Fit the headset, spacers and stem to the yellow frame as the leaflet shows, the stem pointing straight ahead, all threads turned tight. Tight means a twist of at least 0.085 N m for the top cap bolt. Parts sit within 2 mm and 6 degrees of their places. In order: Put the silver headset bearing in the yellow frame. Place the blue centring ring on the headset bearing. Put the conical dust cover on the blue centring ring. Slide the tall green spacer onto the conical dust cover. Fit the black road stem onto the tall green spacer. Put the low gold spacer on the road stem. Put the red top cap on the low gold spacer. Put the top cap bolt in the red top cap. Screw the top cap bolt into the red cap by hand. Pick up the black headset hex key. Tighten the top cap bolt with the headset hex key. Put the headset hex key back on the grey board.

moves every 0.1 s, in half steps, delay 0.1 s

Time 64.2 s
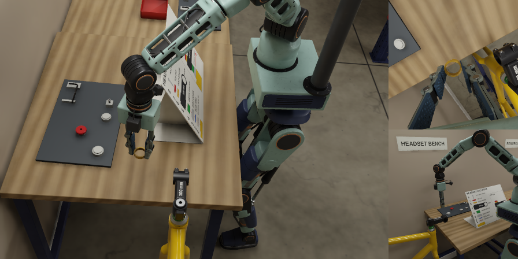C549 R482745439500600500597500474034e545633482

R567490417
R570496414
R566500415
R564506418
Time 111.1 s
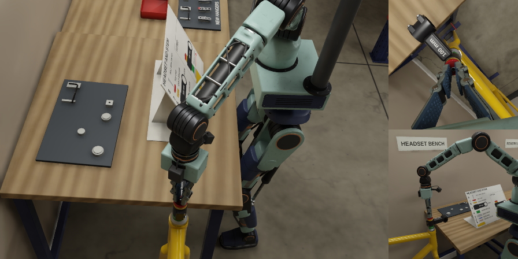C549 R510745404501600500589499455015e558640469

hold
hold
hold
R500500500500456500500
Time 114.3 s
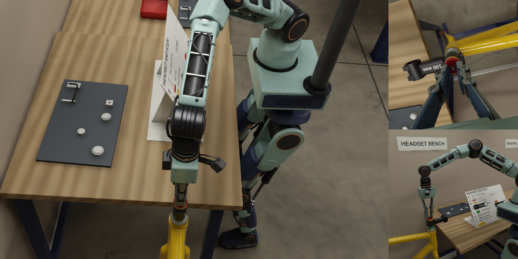C549 R510745404500600500513500401016e525647486

R500500500500406500500
R498500501500440500500
R500500500500480500500
hold
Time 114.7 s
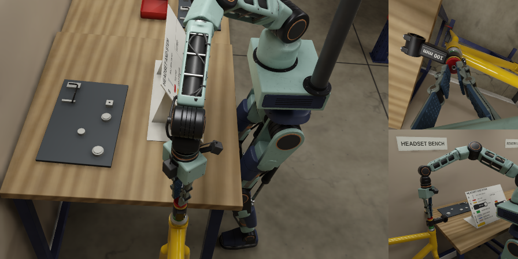C549 R510745404500600500563500422016e522650488

R500500500500500500484
hold
hold
hold
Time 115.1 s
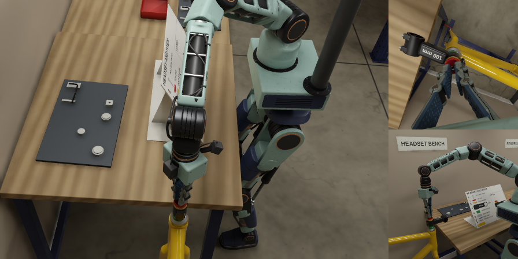C549 R510745404500600500563500423009e522650488

hold
hold
R499500502500508500500
R499502502500544500500e502498499
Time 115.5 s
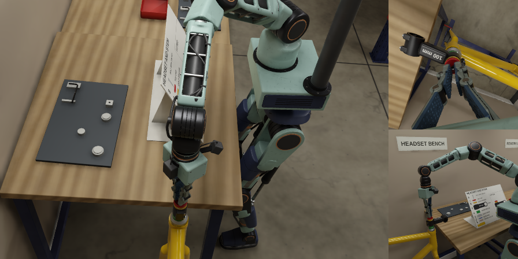C549 R510745404500600500563500422008e522650488

R499502502500582500500
R499502502502600501500
R499502502502604499500
R501504498501602498500
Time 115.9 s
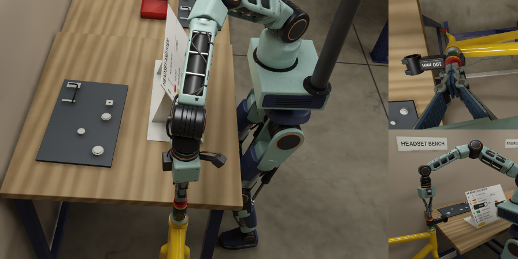C549 R510745404500600500507500400000e524648487

R501504498500604500500
R501504498500604500500
R502504499500602500500
R502504499500602500500
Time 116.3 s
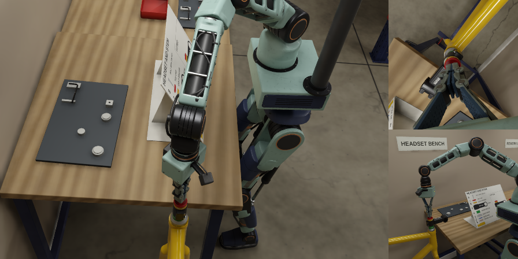C549 R510745404500600500442500419000e529644485

R502504499500600500500
R501504496500602500500
R501504496500602500500
R501504496500604500500
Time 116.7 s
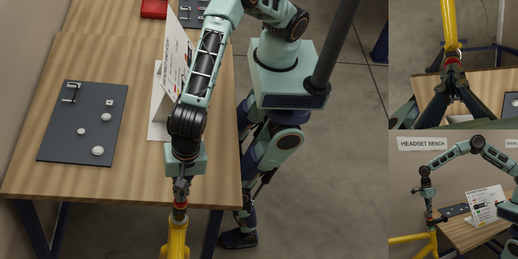C549 R510745404500600500400500492000e534642482

R501504498500604500500
R501504498500602500500
R501504496500602500500
R501504496500602500500
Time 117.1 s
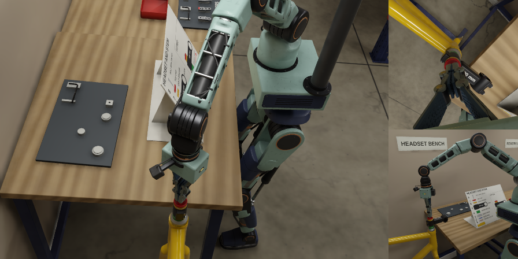C549 R510745404500600500424500565000e539640480

R501504498500604500500
R500506500500604500500
R500506500500602500500
R502506501500582500500
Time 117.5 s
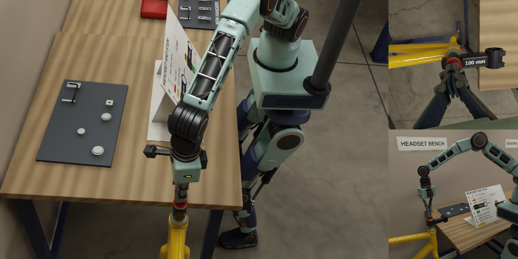C549 R510745404500600500492500600000e544639477

R502506501500542500500
hold
hold
R500500500500500500500
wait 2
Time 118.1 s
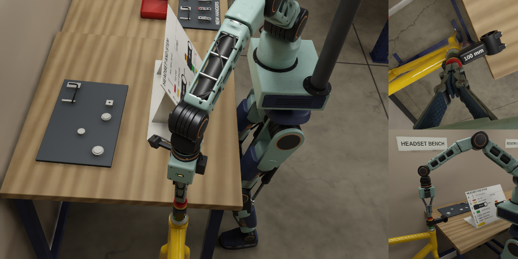C549 R510745404500600499521501598000e547638476

hold
hold
R501500498500500500516
hold
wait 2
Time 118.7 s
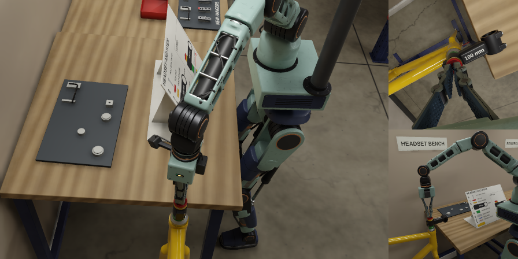C549 R510744404500600499521501598006e547639476

R499504502
hold
R499504502500488500500
R499504502500454500500
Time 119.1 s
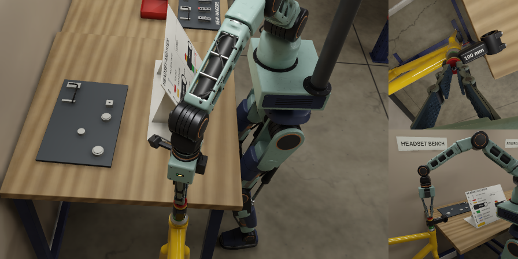C549 R510744404500600499520501598015e547638476

R500504500500422500500
R498504499502410501500
R498504501501408502500
R500504500500406500500
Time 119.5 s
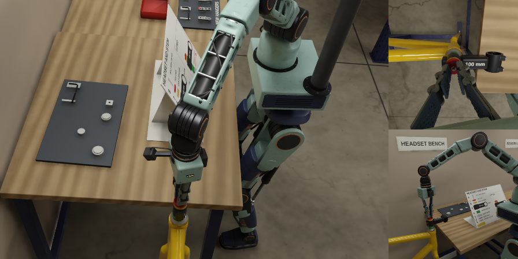C549 R510745404500600500464500593016e544639477

R500500500500408500500
R500500500500410500500
R502502501500410500500
R500500500499410502500
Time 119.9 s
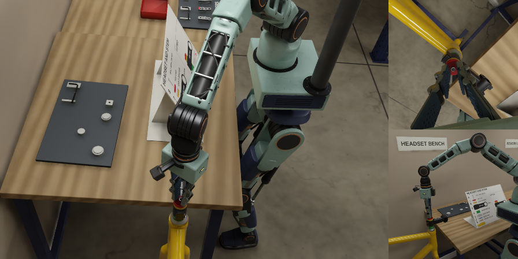C549 R510745404500600500413500549016e539640480

R500500500499408502500
R500500500500410500500
R500502500500410500500
R500502500500412500500
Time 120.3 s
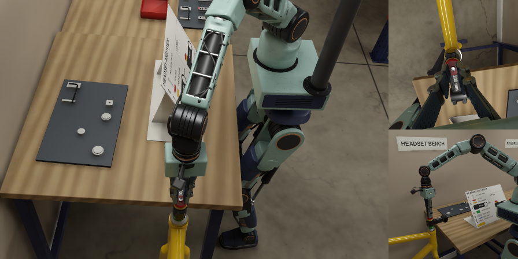C549 R510745404500600499401500489016e535641482

R500500500502410501500
R498500499501410502500
R500502500499420502500
R502500501500456500500
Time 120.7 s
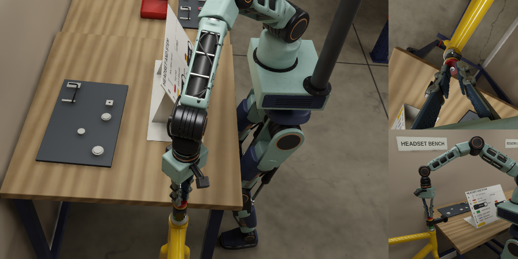C549 R510746404499600500435499424016e531643484

hold
R500500500500498500500
R500500500500500500484
hold
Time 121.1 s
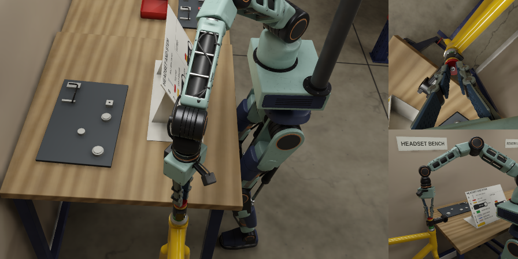C549 R510746404499600500446499416016e530644484

R500500500
hold
hold
hold
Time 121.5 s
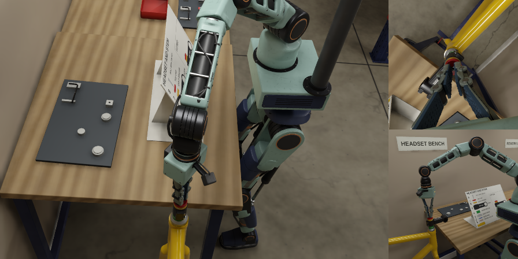C549 R510745404500600500445500416008e530644484

R499500498500512500500
R499500498498548499500
R499500498498582499500
R499500498500596500500
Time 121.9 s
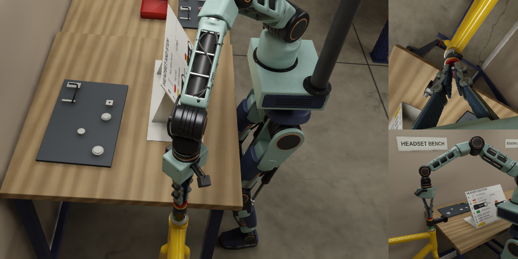C549 R510745404500600499427500432008e531643484

R499500498500596500500
R499502498500598500500
R499502498498598499500
R499502498498600499500
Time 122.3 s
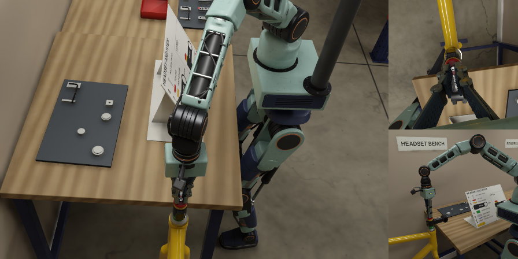C549 R510745404500600500400500498008e535641482

R499502498500598500500
R499502498500598500500
R499502498500598500500
R499502498500598500500
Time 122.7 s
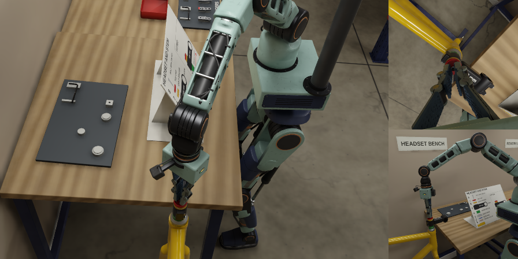C549 R510745404500600500425500566008e540640479

R499502498498598499500
R501502498498598499500
R501502498500596500500
R501502498500598500500
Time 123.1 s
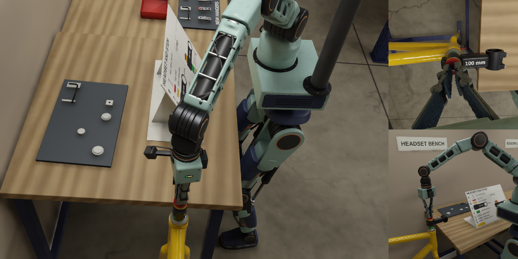C549 R510745404500600499479501598008e545639477

R501502498500596500500
R501502498500596500500
R500502500500596500500
R500502500501598498500e513502491
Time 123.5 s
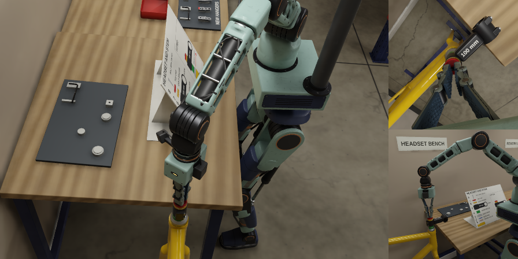C549 R510745404499600500558501582008e550639474

R500504500501598498500
R500504500500596500500
R502504501500596500500
R502504501500594500500
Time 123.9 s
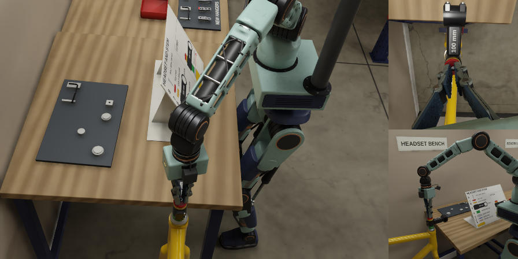C549 R510745404500600500598500521008e554639471

R502504501500584500510
R502504501500548500508
R502504501501514498500
hold
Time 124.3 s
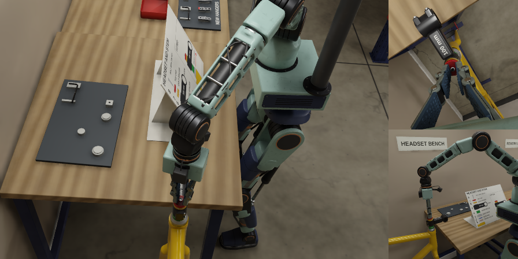C549 R510746404500600499596500473016e558640469

R500500500500500500500
hold
hold
hold
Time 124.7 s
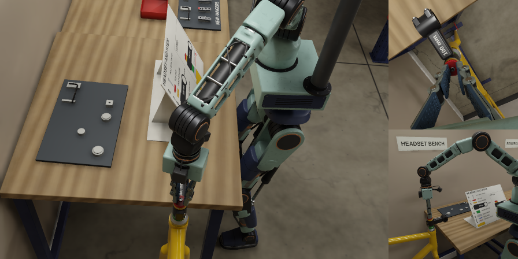C549 R510746404500600499596500473016e558640469

R498500499500456500500
R498500499500414500500
R498500499499402502500
R500500500499400502500
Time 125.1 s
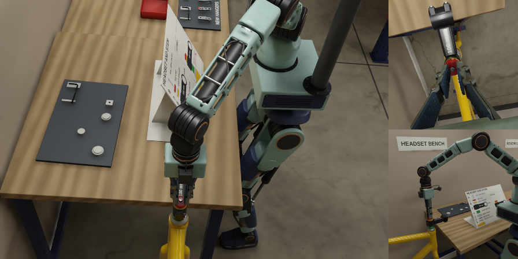C549 R510746404500600499599500514016e555639470

R500500500500398500500
R498500499500400500500
R500500500499400502500
R502500501499400502500
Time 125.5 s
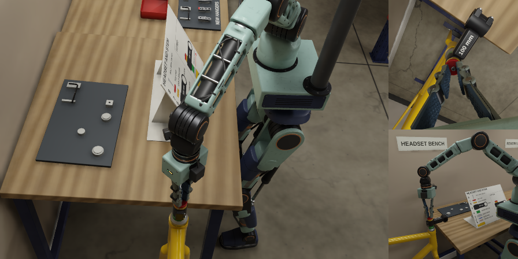C549 R510746404500600500569500573016e551639473

R500500500500400500500
R498500499500398500500
R498500499500398500500
R500500500502400501500
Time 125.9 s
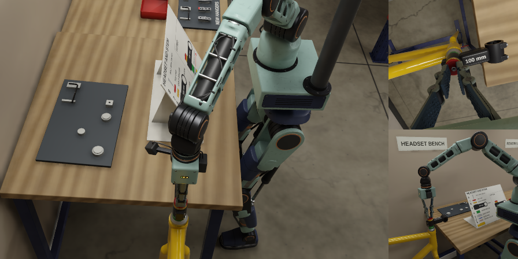C549 R510746404500600499499501600016e546639476

R500500500499402502500
R500500500499400502500
R499498502500400500500
R500500500500402500500
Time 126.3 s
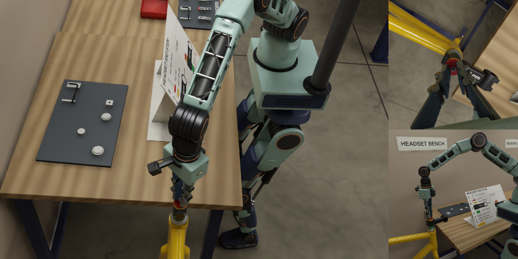C549 R510746404499600499430500571016e541639479

R498500499500400500500
R500500500501398502500
R500500500501400502500
R502500501500400500500
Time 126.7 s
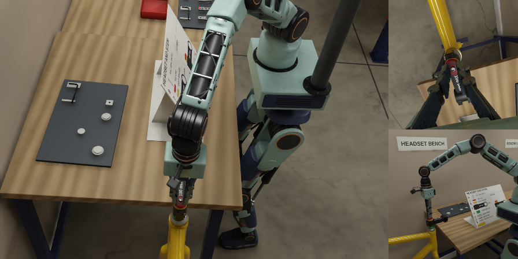C549 R510746404499600499400499503016e536641481

R498500499500400500500
R498500501500408500500
R500500500500442500500
R500500500500480500500
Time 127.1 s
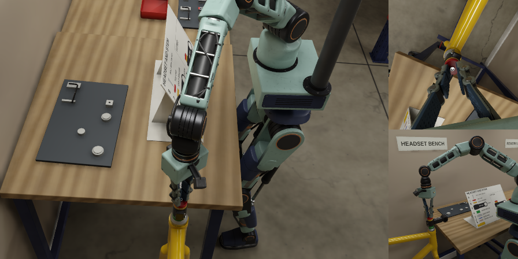C549 R510746404500600499428500431016e531643484

hold
R502500501500500500492
hold
R500500500
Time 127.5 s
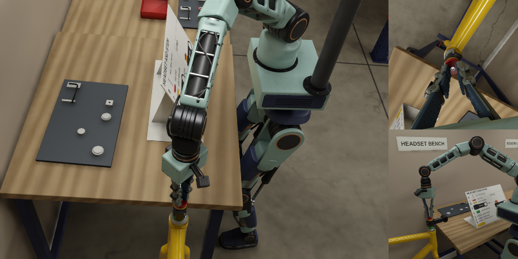C549 R510746404500600499431500428013e531643484

hold
R499500498500500500497
hold
R499500498500508500500
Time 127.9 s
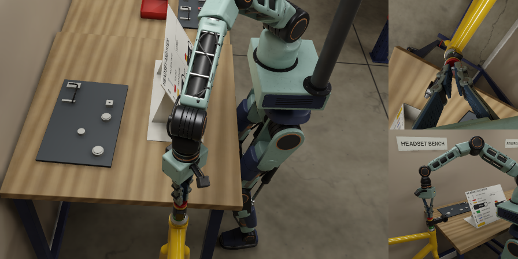C549 R510746404500600500431500428008e531643484

R499500498500542500500
R499500498500578500500
R499500498500592500500
R499500498498596499500
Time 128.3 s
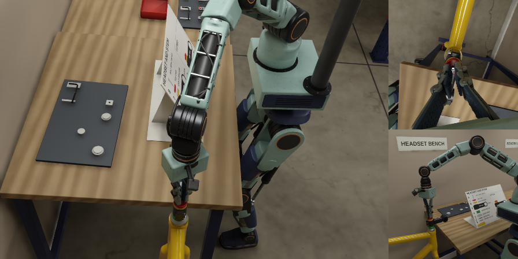C549 R510746404500600500408500460008e533643483

R499500498498598499500
R499500498500598500500
R499500498500596500500
R501500498500598500500e517496490
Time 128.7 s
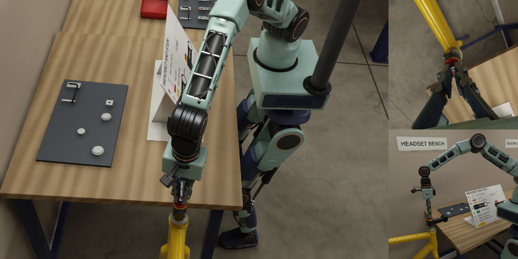C549 R510746404500600500405500531008e537640480

R501500498500598500500
R499500498500598500500
R501500498500598500500
R501502498500596500500
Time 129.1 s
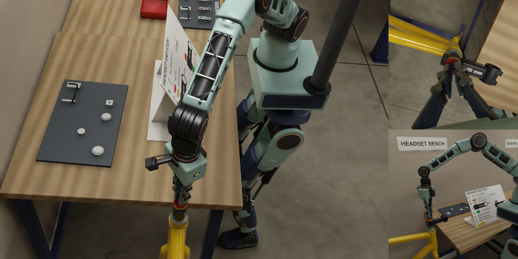C549 R510746404500600500451500587008e542640478

R501502498500596500500
R501502498500596500500
R501502498500596500500
R501502498498598499500
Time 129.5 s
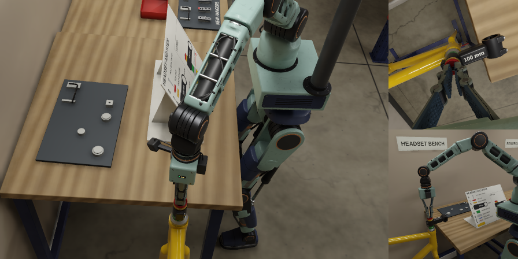C549 R510746404500600500521500598008e547639475

R500502500498598499500
R500502500500596500500
R501502498501598498500
R500502500501596498500
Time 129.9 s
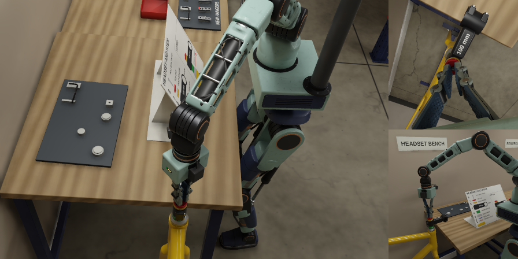C549 R510746404500600499576501565008e552639473

R500502500500598500504
R502502501502598501500
R502502501502598499500
R502502501501590498500
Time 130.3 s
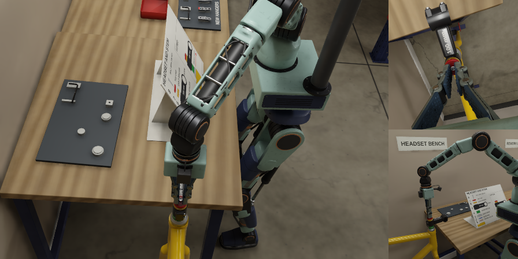C549 R510745404500600499599500488008e556640470

R502502501500554500500
R502502501500520500510
R502502501500504500507
hold
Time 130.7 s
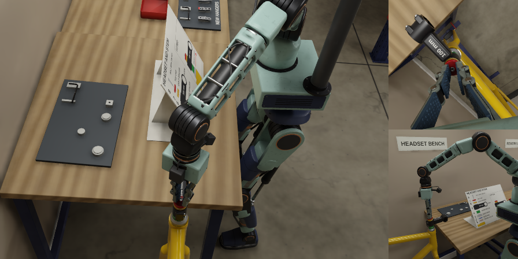C549 R510746404500600499590500456019e559640468

hold
hold
hold
R500484500500500500512
R500472500
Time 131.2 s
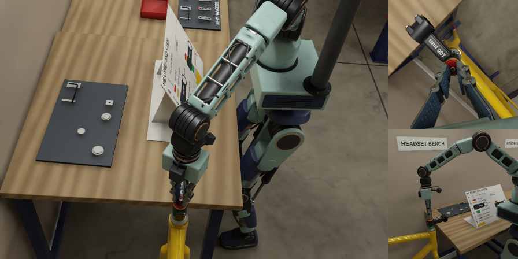C549 R510746404500600499590500456016e559640468

R500478500
R500494500
hold
hold
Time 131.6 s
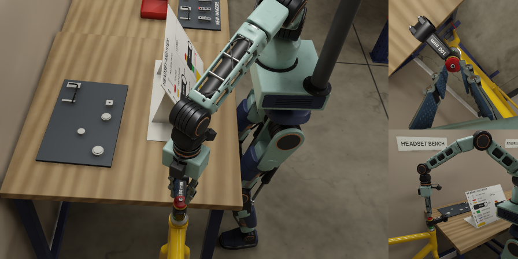C549 R510742404500600499590500456028e559639469

hold
hold
R486498519498498501500
R472496542493498502500
R454492562486498504500
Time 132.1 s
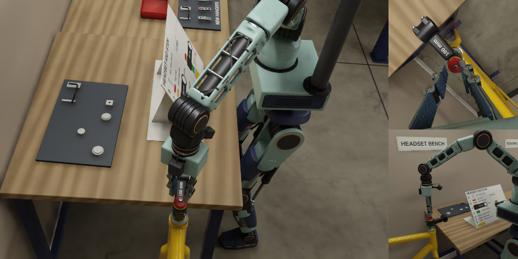C549 R509742405499600499590500456028e559638470

R442494573484498506500
R434496581483498508500
R432500581483498508500
R434504581483498508500
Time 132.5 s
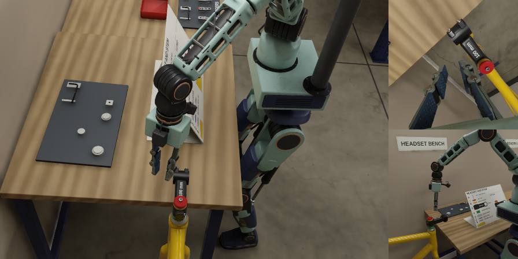C549 R495741423494599485591499458028e556628482

R434506581484498506500
R431510582484498506500
R429514582483498508500
R434518581483498508500
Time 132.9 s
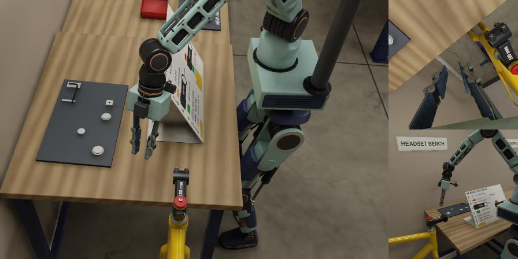C549 R480742441490596473591498459028e548623495

R436520580483498508500
R436524580483498508500
R435526584483496508500
R439524585483496508500
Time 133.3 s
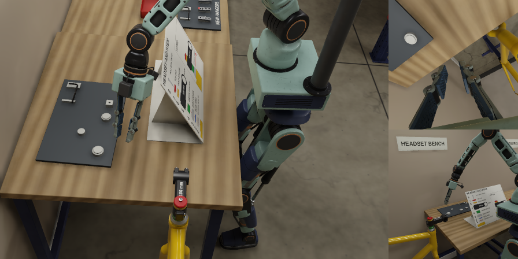C549 R466747459485591461592498461028e537623509

R439524585483498508500
R441524583483498508500
R442526588483498508500
R444524588483498508500e454540591
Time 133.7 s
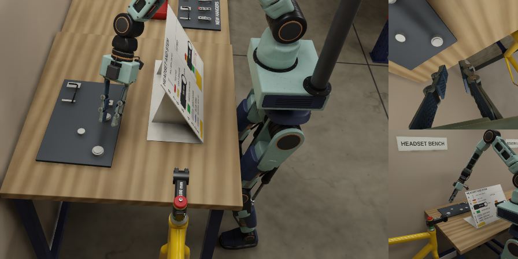C549 R452753477481584449593498463028e524628526

R447524587483498508500e456546589
R448524589483498508500e461550580
R445526591483498508500
R448526589483498508500
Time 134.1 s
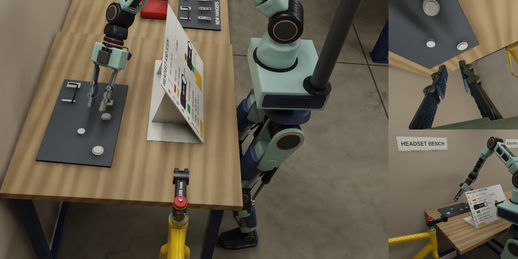C549 R440759497478576439594498465028e515638545

R449526592483498508500
R449526594483498508500
R450524590483498508500
R447526591483498508500
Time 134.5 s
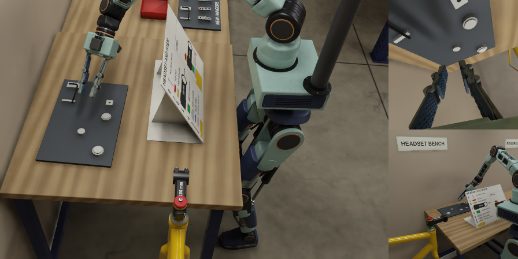C549 R429764517476566429594499467028e508652560

R449530587483500508500
R453540578483500508500
R458544567484500506500
R467544551488500505500
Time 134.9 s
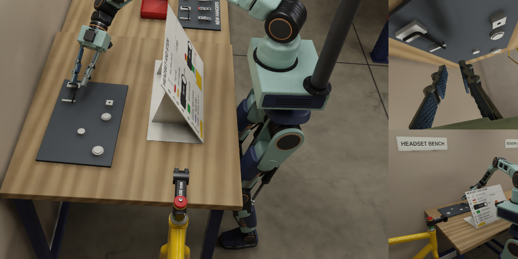C549 R418772535475555420595499469028e504675572

R477534531492500506500
R487518515
hold
hold
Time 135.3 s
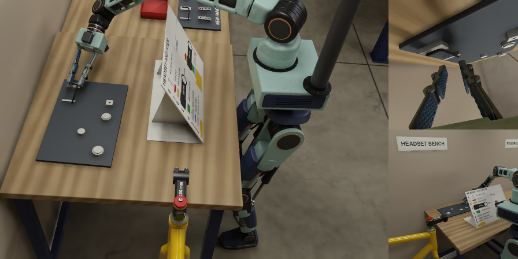C549 R414778541474550417595500470028e502694576

hold
R500518492502502501492
R500536485
R500542485502502499500
